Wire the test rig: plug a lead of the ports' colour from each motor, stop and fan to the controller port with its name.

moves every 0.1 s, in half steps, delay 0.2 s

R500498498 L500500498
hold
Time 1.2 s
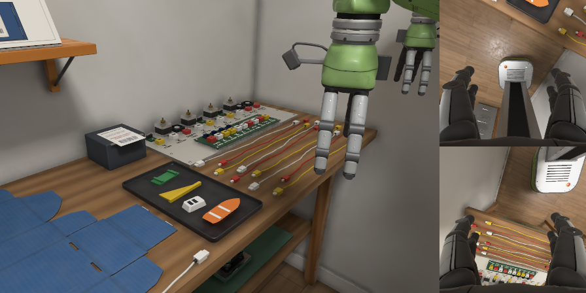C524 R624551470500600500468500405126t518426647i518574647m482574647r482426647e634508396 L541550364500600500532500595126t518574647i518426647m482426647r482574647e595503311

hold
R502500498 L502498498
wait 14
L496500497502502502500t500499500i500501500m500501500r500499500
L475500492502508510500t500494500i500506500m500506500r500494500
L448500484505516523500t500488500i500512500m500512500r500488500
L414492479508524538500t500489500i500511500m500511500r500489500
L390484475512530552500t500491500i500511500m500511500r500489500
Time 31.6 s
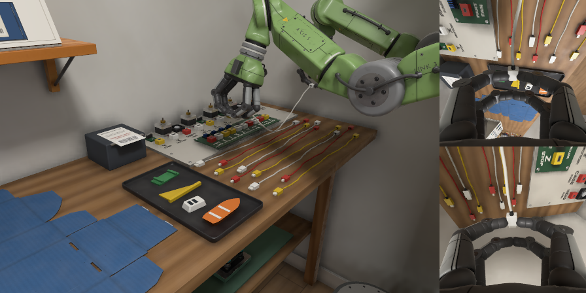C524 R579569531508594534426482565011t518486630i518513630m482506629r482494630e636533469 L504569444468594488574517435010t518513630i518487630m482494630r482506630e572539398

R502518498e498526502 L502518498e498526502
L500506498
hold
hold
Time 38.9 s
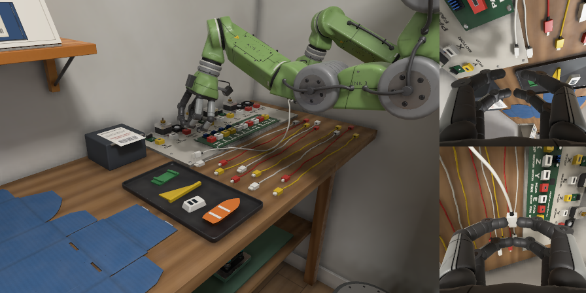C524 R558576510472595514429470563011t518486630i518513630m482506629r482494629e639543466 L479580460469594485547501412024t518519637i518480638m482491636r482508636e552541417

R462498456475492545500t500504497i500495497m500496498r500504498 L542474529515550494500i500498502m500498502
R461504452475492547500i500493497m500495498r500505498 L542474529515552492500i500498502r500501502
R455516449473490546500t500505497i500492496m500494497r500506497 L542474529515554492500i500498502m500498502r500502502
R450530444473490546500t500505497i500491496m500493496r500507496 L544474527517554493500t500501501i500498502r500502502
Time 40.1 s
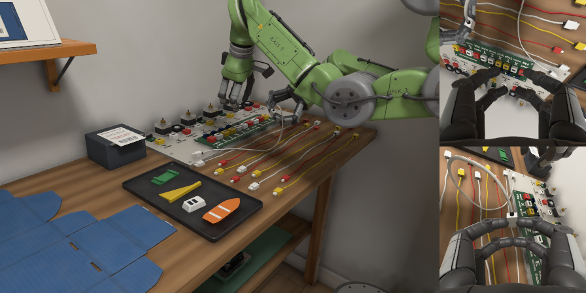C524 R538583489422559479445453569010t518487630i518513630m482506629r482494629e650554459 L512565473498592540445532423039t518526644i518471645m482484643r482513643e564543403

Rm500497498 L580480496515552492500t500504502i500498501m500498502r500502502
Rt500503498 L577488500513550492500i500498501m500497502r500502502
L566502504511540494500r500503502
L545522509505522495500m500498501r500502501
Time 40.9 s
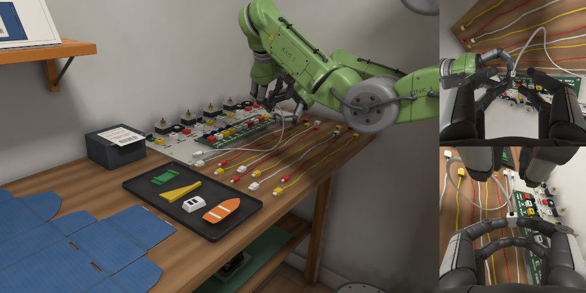C524 R537583489422559479445453569011t518486630i518513630m482506629r482494629e650554459 L536565475526585547420546462048t518531647i518467647m482479647r482518647e570545398

hold
hold
hold
hold
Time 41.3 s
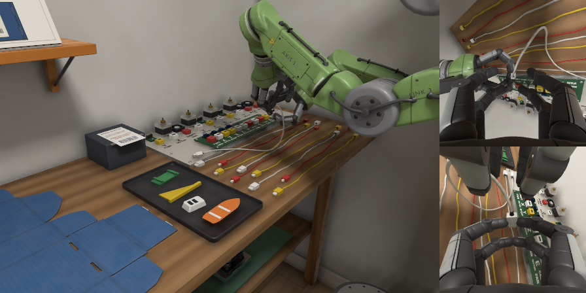C524 R538583489422559479445453569011t518486630i518513630m482506629r482494629e650554459 L536566476526584547420546462048t518531647i518467647m482479647r482518647e570545398

hold
hold
L504508501
L507516505
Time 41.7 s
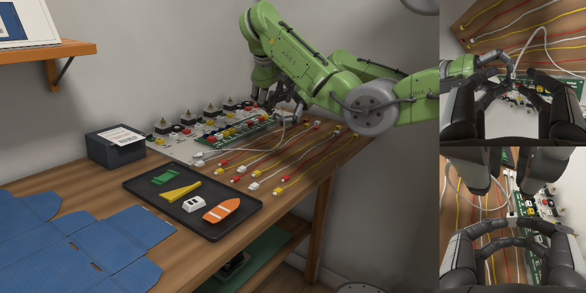C524 R537583489422559479445453569011t518486630i518513630m482506629r482494629e650554459 L536566476526584547420546462048t518531647i518467647m482479647r482518647e570545398

L511524510498498500500
L512530512498496500500
L513530510
L511524508
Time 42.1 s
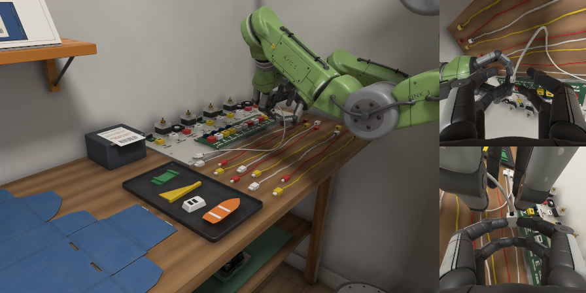C524 R538583489422559479445453569011t518486630i518513630m482506629r482494629e650554459 L538571478526585546421546460048t518531647i518467647m482479647r482518647e571548398

L507518505
L506512503
hold
hold
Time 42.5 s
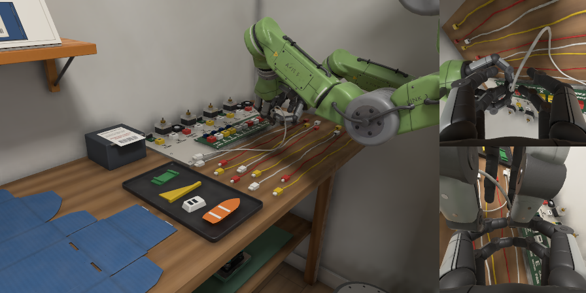C524 R538583489422559479445453569011t518486630i518513630m482506629r482494629e650554459 L539576479525585546421546460048t518531647i518467647m482479647r482518647e572550397

hold
Lm500507498r500493497
hold
Lm500507498r500493498
Lm500507497r500493497
Lm500507497r500493497
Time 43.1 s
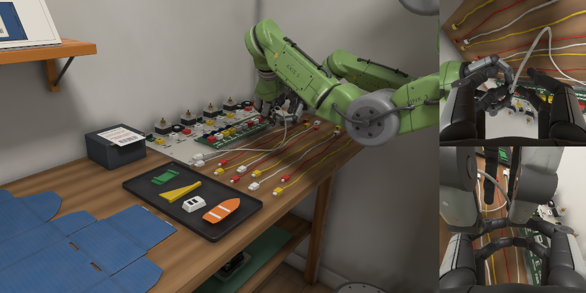C524 R538583489422559479445453569011t518486630i518513630m482506629r482494629e650554459 L539576479525585546421546460048t518531647i518467647m482485645r482512644e572550397

Lm500507497r500493497
Lm500507497r500493497
hold
hold
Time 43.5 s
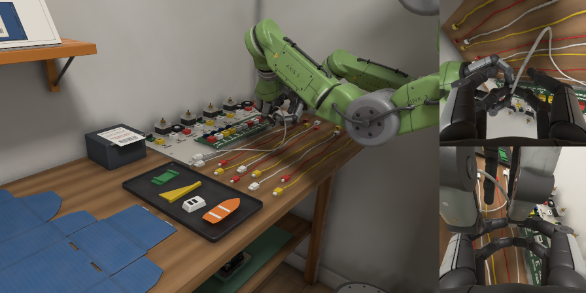C524 R538583489422559479445453569011t518486630i518513630m482506629r482494629e650554459 L539576479525585546421546460048t518531647i518467647m482489643r482508643e572550397

L502498498
L503496496
hold
hold
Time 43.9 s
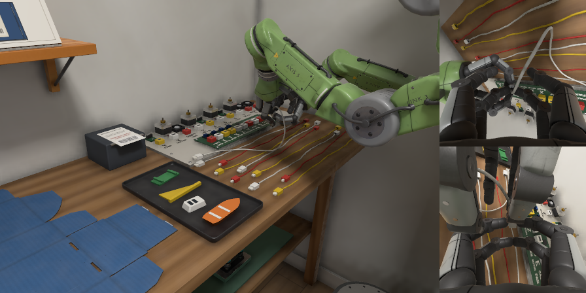C524 R538583489422559479445453569011t518486630i518513630m482506629r482494629e650554459 L539576479525585546421546460048t518531647i518467647m482489643r482507642e572550397

hold
Rt500501500i500497499m500498499r500502499
Rt500499500i500499500m500499500r500501500
Ri500501500m500501500r500499500
Rt500499500i500502500m500502500r500498500
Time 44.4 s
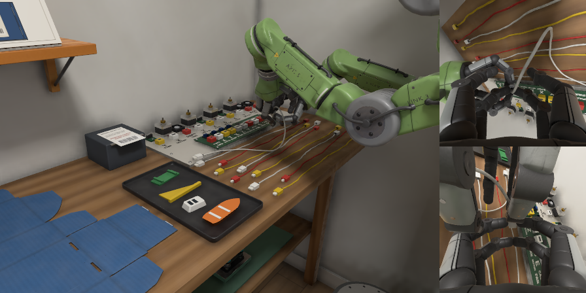C524 R538583489422559479445453569011t518486630i518513630m482506629r482494629e650554459 L539576479525585546421546460048t518531647i518467647m482489643r482507642e572550397

Rt500498500i500503500m500502500r500497500
Rt500497500i500503500m500503500r500497500
Rt500493500i500508500m500512500r500488500 L502498498
Rt500495500i500506500
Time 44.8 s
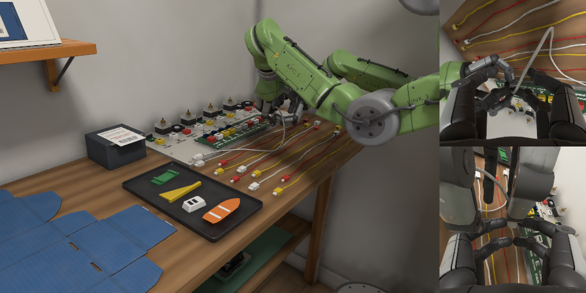C524 R538583489422559479445453569016t518484630i518516630m482508630r482491630e650554459 L539575479525585546421546460048t518531647i518467647m482489643r482507642e572550397

Rt500498500i500503500m500509501r500491501
hold
Rm500502501
hold
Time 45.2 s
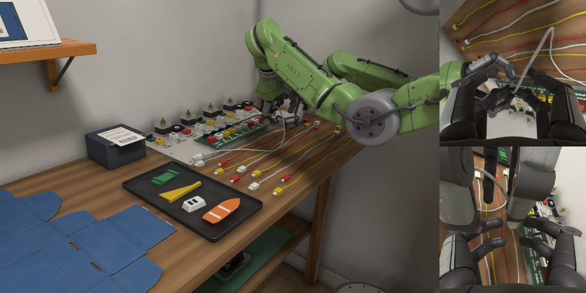C524 R538583489422559479445453569026t518479630i518521631m482519630r482480630e650554459 L539575479525585546421546460048t518531647i518467647m482489643r482507642e572550397

Rm500501500
hold
R508494501
R519484505
R542478504502494498500
R562476501505484493500
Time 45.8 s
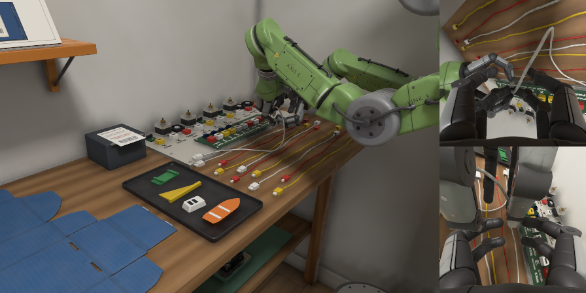C524 R539581489422559479445453569026t518479630i518521630m482521631r482479631e651553459 L539575479525585546421546460048t518531647i518467647m482489643r482507642e572550397

R574484493510472487500e503492490 L498494502498494498500
R573502483513460482500e494498499 L491484509497482493500
R570518478515454478500 L481472517491468491500
R568522478518450476500 L472462524488456486500
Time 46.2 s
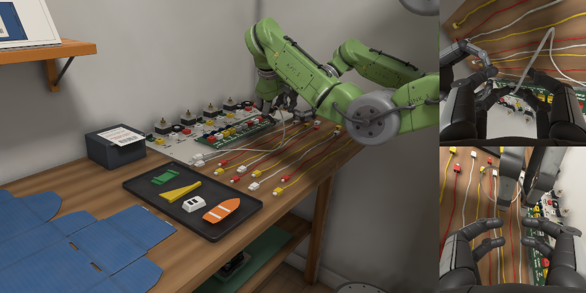C524 R551578489429565472434453558026t518479630i518521630m482521631r482479631e653552456 L539575479525585546423546457048t518531647i518467647m482489643r482507642e572550397

R566522482520448477500 L471460528486450484500
R564516490521448479500 L473462530486446484500e474480537
R561514499523448481500e486494514 L477470533484444483500e476484537
R557512511525450484500e486500514 L482480536484444483500
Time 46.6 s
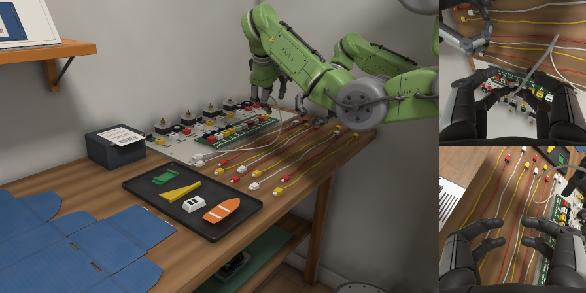C524 R568584484456580460410461520026t518479630i518521630m482521631r482479631e651549458 L532567486518587546450548428048t518531647i518467647m482489643r482507642e567544404

R554510520524450488500 L486488536486446484500
R550508528526450490500 L490494537486446484500
R545506533528448492500 L494500538486446484500
R537500538529448496500 L496502538486444484500
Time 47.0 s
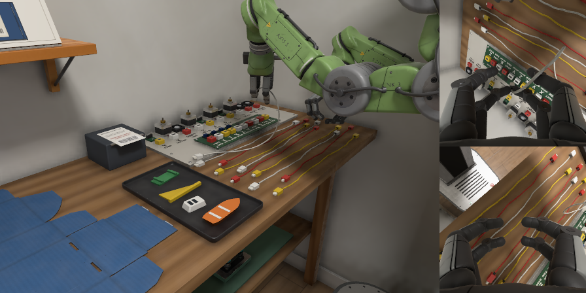C524 R579586488477590464407469481026t518479630i518521630m482521631r482479631e648548460 L529564493512590541488542410048t518531647i518467647m482489643r482507642e564539411

R526498540531450499500 L496506538486444484500
R518496543530452503500 L496506538487446482500
R507492544528450504500e491508509 L494506540487446482500e493488521
R499490544527450508500e491508509 L494506540486444484500e485480544
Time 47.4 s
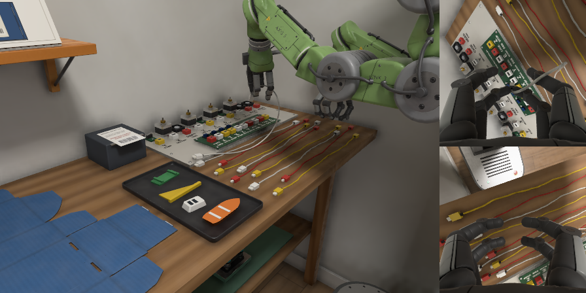C524 R586586497489597478421477443026t518479630i518521630m482521631r482479631e647548461 L528566502508593535530531410048t518531647i518467647m482489643r482507642e561534419

R493488543527452510500e491510509 L496508540484446483500
R489486547526452512500e489512508 L496514538486446484500
R487484543524456512500e490514511 L495536532488454486500e493488521
R491488531519466509500e495508505 L499566522493468491500e493512521
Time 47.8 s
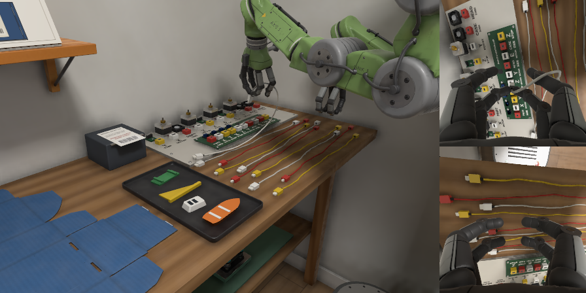C524 R584584508487599492448486416026t518479630i518521630m482521631r482479631e645550463 L526568510508596528566516426048t518531647i518467647m482489643r482507642e558529428

R495492517511478506500e495506503 L498572510497482495500e499516508
R499496506506490503500 L500550502
R500498500 L501524496
hold
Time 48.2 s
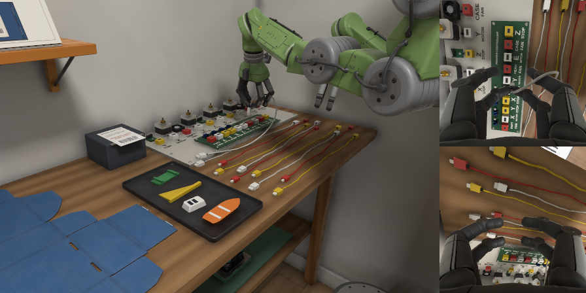C524 R583583513483599499464493407026t518479630i518521630m482521631r482479631e644552464 L526581514508597525577509437048t518531647i518467647m482489643r482507642e558530431

hold
L500500498500500500500
L500500498
L496502501498500498500e493486507
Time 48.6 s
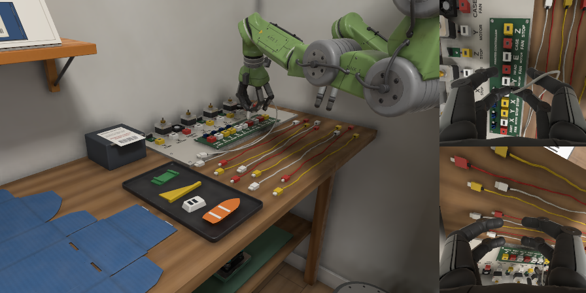C524 R583582513483599499464493407026t518479630i518521630m482521631r482479631e644552464 L526582513508596525577510437048t518531647i518467647m482489643r482507642e558531430

L487506508499500494500
L480510513498500490500
L479514515498502490500
L484510512497502491500
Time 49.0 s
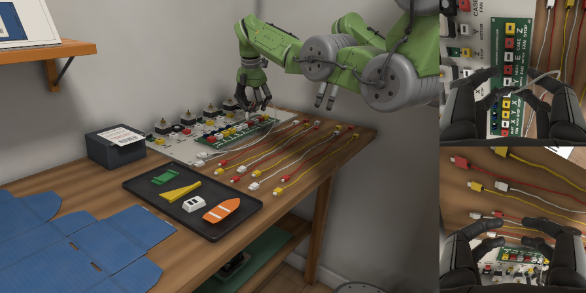C524 R583583513483599499464493407026t518479630i518521630m482521631r482479631e644552464 L524584515512596523578506437048t518531647i518467647m482489643r482507642e555528434

L491506503
L498502498
hold
L502500498
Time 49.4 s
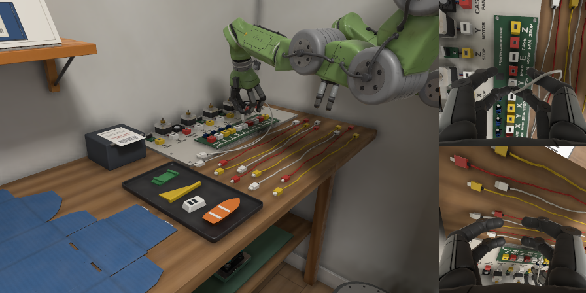C524 R583583513483599499464493407026t518479630i518521630m482521631r482479631e644551464 L521586517516596522577502436048t518531647i518467647m482489643r482507642e551527437

hold
hold
hold
hold
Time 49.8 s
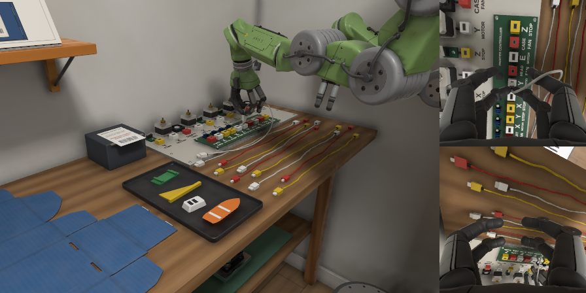C524 R583583513483599499464493407026t518479630i518521630m482521631r482479631e644551464 L522586517516596522577502436048t518531647i518467647m482489643r482507642e552527437

hold
hold
L501498496
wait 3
L502498498500498500500
hold
L502500498502498502500
